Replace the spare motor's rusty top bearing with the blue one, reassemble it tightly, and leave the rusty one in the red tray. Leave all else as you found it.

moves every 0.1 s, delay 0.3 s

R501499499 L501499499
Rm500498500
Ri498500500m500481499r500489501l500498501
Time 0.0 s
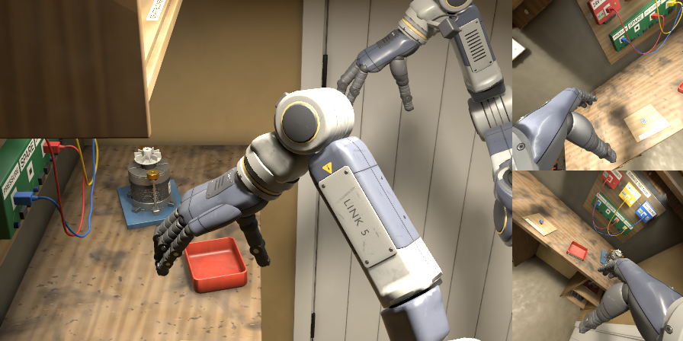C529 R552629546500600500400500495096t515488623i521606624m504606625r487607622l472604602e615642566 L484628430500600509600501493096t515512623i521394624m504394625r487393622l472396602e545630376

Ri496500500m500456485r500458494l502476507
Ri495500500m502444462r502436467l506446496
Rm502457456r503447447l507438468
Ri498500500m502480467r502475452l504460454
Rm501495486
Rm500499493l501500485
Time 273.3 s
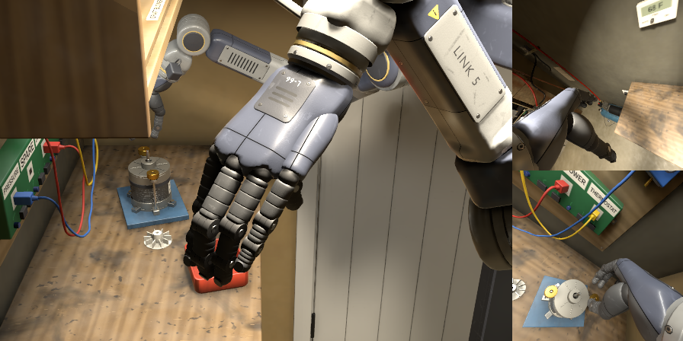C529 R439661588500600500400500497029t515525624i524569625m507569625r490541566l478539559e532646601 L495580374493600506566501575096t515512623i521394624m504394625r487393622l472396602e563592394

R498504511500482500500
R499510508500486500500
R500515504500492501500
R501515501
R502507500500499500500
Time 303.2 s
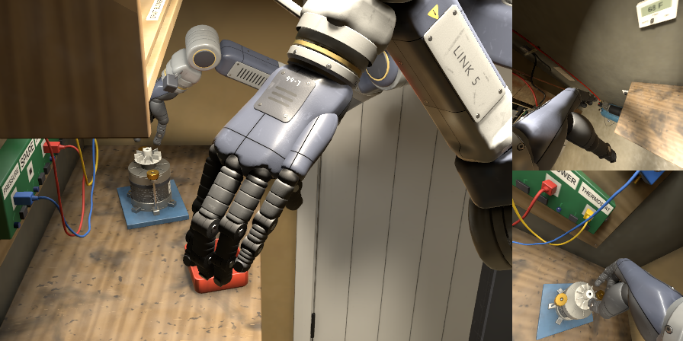C529 R442660581493600502404493527016t514526625i515568625m507544568r490541561l478540555e534650599 L495580374493600505566501575096t515512623i521394624m504394625r487393622l472396602e563592394

R536496489504500516500l500500501e540547456
R532496490504501514500e536543445
R527497492503501512500e531537436
R522498493503500510500e524529430
R517498495502500507500e515519435
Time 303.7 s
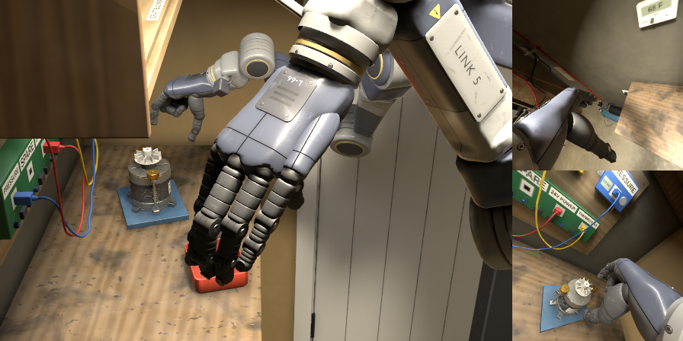C529 R458654577467594509410466526046t515505625i515589626m507543574r490540566l479539559e552666589 L495580374493600506566501575096t515512623i521394624m504394625r487393622l472396602e563592394

R511499498501500504500e508509454
R506501500
hold
hold
hold
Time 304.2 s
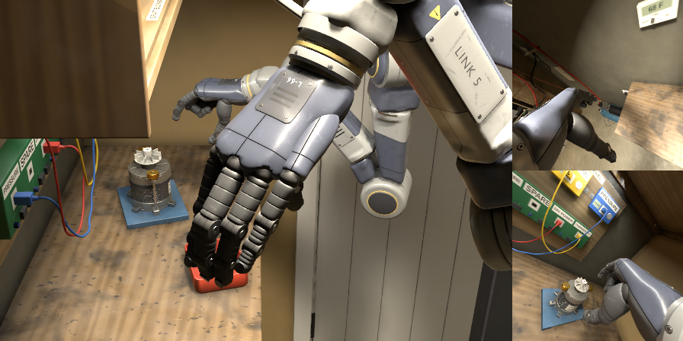C529 R468652573452587514417450525047t515504624i515589625m507543574r490540566l479539559e564680554 L495581374493600506566501575096t515512623i521394624m504394625r487393622l472396602e563592394

hold
hold
hold
hold
hold
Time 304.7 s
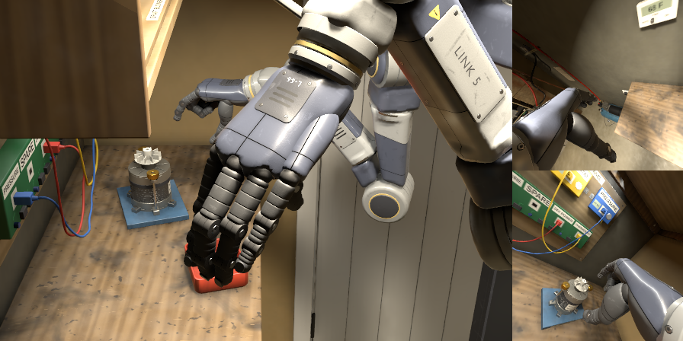C529 R468652574452587514417450525047t515504624i515589625m507543574r490540566l479539559e564680554 L495580374493600506566501575096t515512623i521394624m504394625r487393622l472396602e563592394

hold
hold
hold
hold
hold
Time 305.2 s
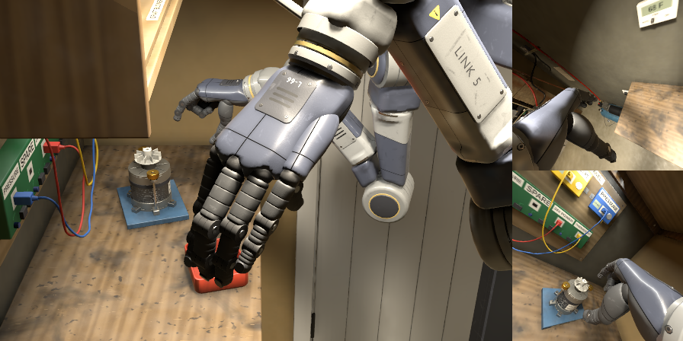C529 R468652573452587514417450525047t515504625i515589625m507543574r490540566l479539559e564680554 L495580374493600506566501575096t515512623i521394624m504394625r487393622l472396602e563592394

done
